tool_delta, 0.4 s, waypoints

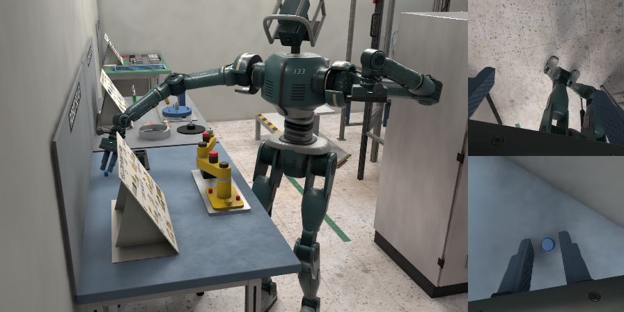R -524 725 1782, -27 85 -45, -86 0 51, 30. L 445 439 1501, 0 100 0, -98 0 19, 110. Base. Camera 1608, 0 35 94, 100 0 0

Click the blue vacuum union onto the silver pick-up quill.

R500500515499500500500 L500500500 B500500500
